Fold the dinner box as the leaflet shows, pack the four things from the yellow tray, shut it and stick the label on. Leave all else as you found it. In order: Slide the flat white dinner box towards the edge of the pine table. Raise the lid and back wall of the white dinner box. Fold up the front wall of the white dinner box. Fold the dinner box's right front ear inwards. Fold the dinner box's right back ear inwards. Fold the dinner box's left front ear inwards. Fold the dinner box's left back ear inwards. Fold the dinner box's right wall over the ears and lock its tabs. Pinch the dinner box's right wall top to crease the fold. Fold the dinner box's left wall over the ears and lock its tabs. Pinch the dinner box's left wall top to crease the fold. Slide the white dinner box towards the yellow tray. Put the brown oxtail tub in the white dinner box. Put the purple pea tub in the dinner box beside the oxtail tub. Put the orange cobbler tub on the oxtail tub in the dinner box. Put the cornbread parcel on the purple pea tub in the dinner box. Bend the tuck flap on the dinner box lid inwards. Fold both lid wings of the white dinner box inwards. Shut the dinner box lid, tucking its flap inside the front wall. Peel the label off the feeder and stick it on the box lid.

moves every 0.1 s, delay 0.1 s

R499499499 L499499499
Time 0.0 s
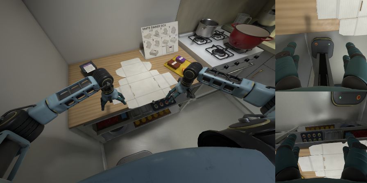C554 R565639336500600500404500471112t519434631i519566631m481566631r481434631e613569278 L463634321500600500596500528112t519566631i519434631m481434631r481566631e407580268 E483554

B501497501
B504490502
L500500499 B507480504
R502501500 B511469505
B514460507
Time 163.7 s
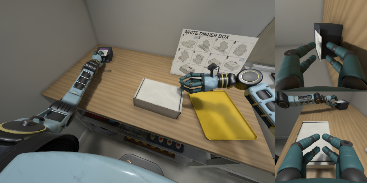C552 R556593331415542532535500593004t518490631i519510631m481511631r481490631e612581238 L428615424500524597500597476022t519519631i519481631m481481631r481519631e419599294 E519552

Lt500496500i500505500m500505500r500495500
L500499499t500496500i500505500r500495500
Lt500496500i500505500m500505500r500495500
Lt500496500i500505500m500505500r500495500
Lt500496500i500505500m500505500r500495500
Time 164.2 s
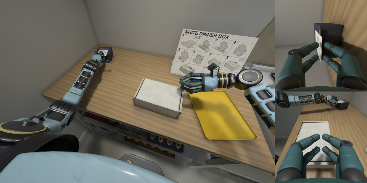C552 R556593331415542532535500593004t518490631i519510631m481511631r481490631e612581238 L428615424500524597500597476010t519514631i519488631m481487631r481512631e419599294 E519552

Lt500496500i500505500m500505500r500495500
Lt500496500i500505500m500505500r500495500
Lt500496500i500505500m500505500r500495500
Lt500496500m500502500
Lt500499500i500502499r500498499
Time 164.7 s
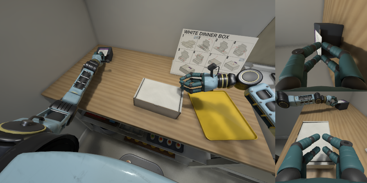C552 R556593331415542532535500594004t518490631i519510631m481511631r481490631e612581238 L428615424500524597500597476000t519508631i519493632m481492632r481507632e419599294 E519552

Lt500495497i500511495m500510495r500489495
Lt500489494i500519489m500519490r500481489
Lt500485492i500524486m500524486r500476486
Lr500476486
Lm500522487r500477486
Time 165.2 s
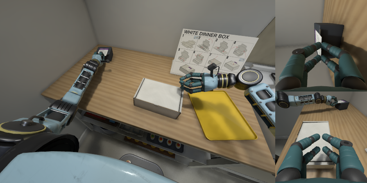C552 R556593331415542532535500594004t518490631i519510631m481511631r481490631e612581238 L428614424500524597501597476000t519506630i519494631m481494631r481506631e420599294 E519552

Lt500487493
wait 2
L500499494
L501499488
L501497478
L501495467
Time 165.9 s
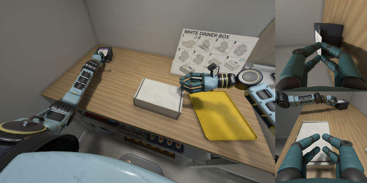C552 R556593330415542532535501594004t518490631i519510631m481511631r481490631e612581237 L428615423500524597501597476000t519506630i519494631m481494631r481505631e419599293 E519552

L500492458
L500491456
L500489453
L502485449
L508472442500501500500
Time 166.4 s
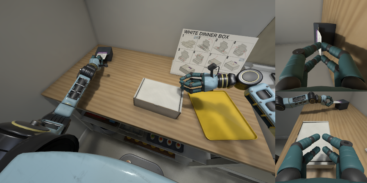C552 R556593331415542532535501594004t518490631i519510631m481511631r481490631e612581237 L428613408500525597501597475000t519506629i519495631m481494631r481505631e413605281 E519552

L518458436500502501500i500523486m500522487
L536459437498504501500
L554468441496506501500
L567476444495507501500
L573480444495508501500e511509491
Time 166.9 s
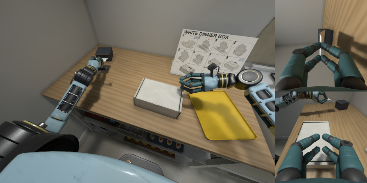C552 R556593331415542532535500594004t518490631i519510631m481511631r481490631e612581238 L439600385503528596499596472000t519505629i519495631m481494631r481505631e407608267 E519552

L575480443495508501500
L576481443494508501500
L576482444494508501500
L577484445494508501500
L578487446494509501500
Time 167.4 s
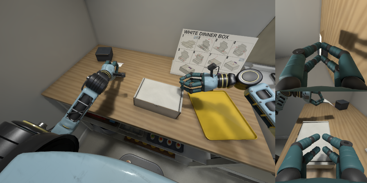C552 R556593331415542532535500594004t518490631i519510631m481511631r481490631e612581238 L468594364512535593494594465000t519505629i519495631m481494631r481505631e414612265 E519552

L579490446494509500500e546512516
L580492447494509500500
L580495448494509500500
L581496449494509501500
L580497450494509501500
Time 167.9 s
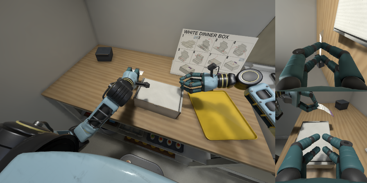C552 R556593331415542532535500594004t518490631i519510631m481511631r481490631e612581238 L498592344521543588489591459000t519505629i519495631m481494631r481505631e432617270 E519552

L573497454495508501500
L565497458496507501500
L558497462496507500500e545495500
L551497466496506500500
L536498476
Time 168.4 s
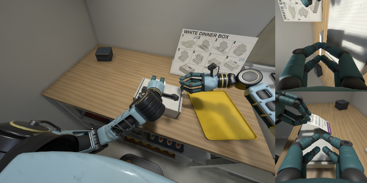C552 R556593331415542532535500594004t518490631i519510631m481511631r481490631e612581238 L525591327528549583484587454000t519505629i519495631m481494631r481505631e453617270 E519552

L520499486
L508499494
hold
hold
L499499499500501500500
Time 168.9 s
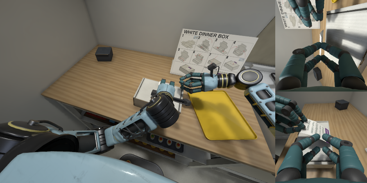C552 R556593331415542532535500593004t518490631i519510631m481511631r481490631e612581238 L532591323530550581483587453000t519505629i519495631m481494631r481505631e461616270 E519552

hold
hold
L498508498498500501500
R497500500 L497516496494500502500
R491502503 L497521494489500504500
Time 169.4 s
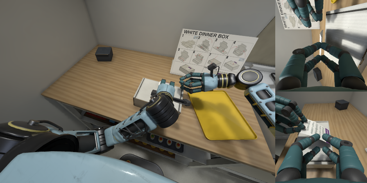C552 R556593331415542532535500593004t518490631i519510631m481511631r481490631e612581238 L532592322531551580482586452000t519505629i519495631m481494631r481505631e460616270 E519552

R483505507 L497521493484500505500
R477507511 L497519493483500506500e512496502
R473508512 L497516494483500506500e510494510
R472507512 L497511495487500505500e506495512
R471507511 L497507497
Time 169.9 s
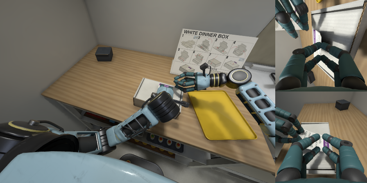C552 R549595334415542532535501594004t518490631i519510631m481511631r481490631e609583242 L532600320526568569476574437000t519505629i519495631m481494631r481505631e463616269 E519552

R471507509
R473509508 Lt500489494m500523486r500478487
R479511506 L499500499499500500500
R487515504e494504505 L499500499
R493517502
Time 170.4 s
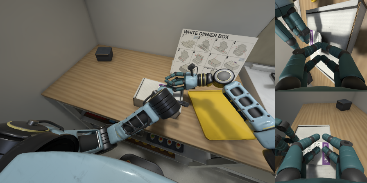C552 R540599338415542532535500594004t518490631i519510631m481511631r481490631e605585247 L531602319525572565475570433000t519505629i519495631m481494631r481505631e464615271 E519552

R497517500
R498516499
R499515499
R499511499
hold
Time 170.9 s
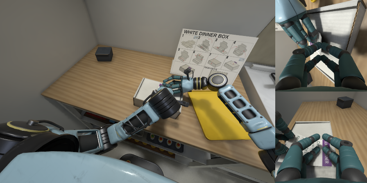C552 R539605338415542532535500594004t518490631i519510631m481510631r481490631e604587247 L531602319525572565475569433000t519506629i519495631m481494631r481505631e464615271 E519552

hold
hold
hold
hold
hold
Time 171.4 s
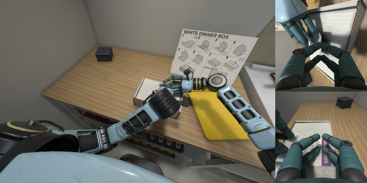C552 R539606339415542532536500593004t518490631i519510631m481510631r481490631e604587247 L531602319525572565475570433000t519505629i519495631m481494631r481505631e464615271 E519552

L498500500
hold
hold
Lt500492496i500518490m500518490r500483491
Rm500501501 Lt500497499i500506497m500506497r500494497
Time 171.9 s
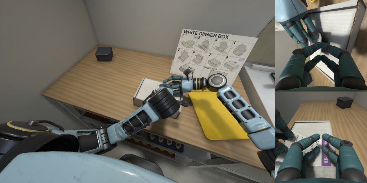C552 R539606339415542532536500593004t518490631i519510631m481510631r481490631e604587247 L531602320525572565475570433000t519505629i519495631m481494631r481505631e464615271 E519552

Lt500501500i500499500m500499500r500501500
Lt500503500i500497500m500497500r500503500
Lt500505500i500495500m500495500r500505500
Rm500501501 Lt500519501i500480500m500482500r500520500
Lt500530501i500471500m500472500r500535498
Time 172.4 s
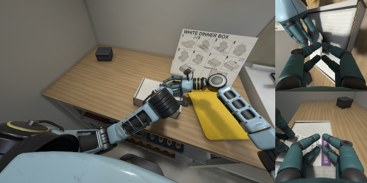C552 R539606339415542532536500593004t518490631i519510631m481510631r481490631e604587247 L531602320525572565475570433003t519510629i519491631m481490631r481509631e464615271 E519552

Lt500536499i500476500r500535497
L499499499t500520499r500529495
R499502499500500499500 Lt500502500m500494500r500506499
Rm500503501 Lt500493501i500495499r500494501
Rm500503501 Lt500493501i500494499
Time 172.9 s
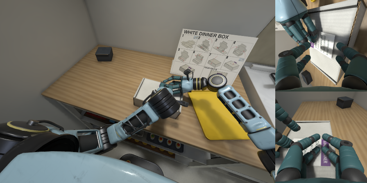C552 R539606339415542532536500593003t518491631i519510631m481508631r481490631e604587247 L531602320525572565474570433057t519541630i519468631m481465631r481545629e464615271 E519552

Rm500504501 Li500493500r500493502
Rt500499501m500505502
Li500493501
Li500492501
Rm500506502 Li500492501
L497498500501501500500i500491501
Rt500498500 L486492498503506499500
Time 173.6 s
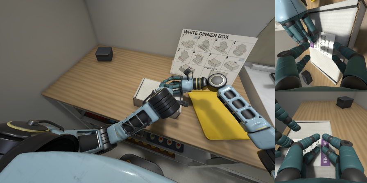C552 R539606339415542532535500594003t518491631i519510631m481508631r481490631e604587247 L531602320525572565474570433054t519536631i519466631m481464631r481536631e464615271 E519552

L472485497506511497500i500491500
Rm500507502 L461480504507512496500i500495500
Rt500501499 L456479514508511496500i500503500
L458482528507508497500i500505500
R499501500t500496500i500505500m500512502r500495500 L462486538507506497500
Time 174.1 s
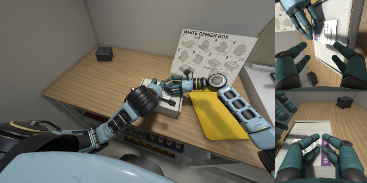C552 R539606339415542532535500594004t518489631i519510631m481509631r481490631e604587247 L520596322536566566469575442060t519536631i519460631m481464631r481536631e454617271 E519552

R497496499m500513502 L466490544506504497500
R495490496m500514502 L468493547506503497500
R490487482m500511501 L472495543505502497500i500501500
R485487466m500501500 L475495537505502498500
R482493452m500495499 L478496532504502498500
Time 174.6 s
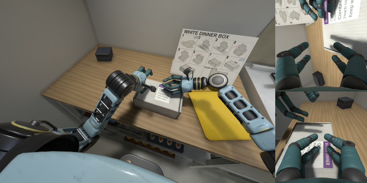C552 R537603336416543532536500593013t518485631i519515631m481522632r481485631e605587245 L508592338543560568469580449057t519536631i519463631m481464631r481536631e442617273 E519552

R481500448m500493499 L481496528504502498500
R485508461e512501474 L486498521
R491514477 L492499512
R496514490
R498511496
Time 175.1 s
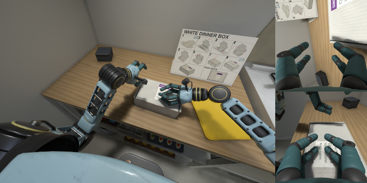C552 R532605322416543533536499593014t518485631i519515631m481516631r481485631e610587235 L503591347545556569470583453057t519536631i519463631m481464631r481536631e437616276 E519552

hold
hold
Rm500499500
hold
Rm500498500
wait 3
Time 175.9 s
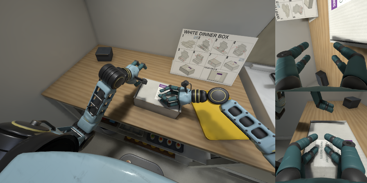C552 R531606322415542533536499593014t518485631i519515631m481516631r481485631e610588234 L503591348545556570470583453057t519536631i519463631m481464631r481536631e437616276 E519552

R508478497t500497500i500503500m500501499r500497500
R519455494t500494500i500506500m500505499r500494500
R537446490t500492500i500508500m500508500r500492500
R551454486t500495500i500505500m500506500r500495500
R555467485t500492500i500508500m500509500r500492500
R552476487
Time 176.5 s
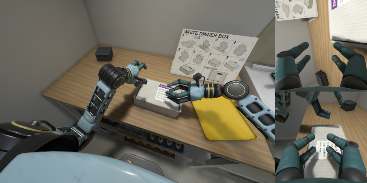C552 R540593319416543533536500593028t518478631i519522631m481522631r481478631e615582231 L503591348545556569470583453057t519536631i519463631m481464631r481536631e437616275 E519552

R536484491i500505500m500505500r500495500
R520491495
hold
hold
hold
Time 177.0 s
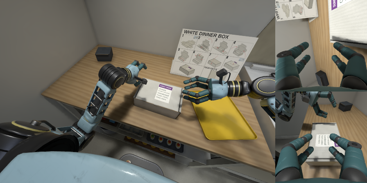C552 R554587316415542532536500593040t518472631i519528631m481528631r481472631e618578225 L502591348545556569470583453057t519536631i519463631m481464631r481536631e437616275 E519552

hold
hold
hold
R499500500
hold
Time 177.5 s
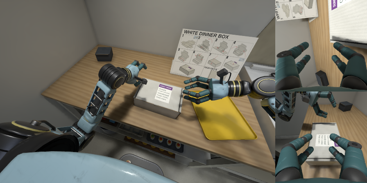C552 R554587316415542532536500593040t518472631i519528631m481528631r481472631e618578225 L502591348545556569470583453057t519536631i519463631m481464631r481536631e437616275 E519552

hold
hold
hold
hold
hold
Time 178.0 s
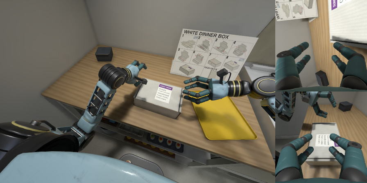C552 R554587316415542532536500593040t518472631i519528631m481528631r481472631e618578225 L502591348545556569470583453057t519536631i519463631m481464631r481536631e437616275 E519552

done
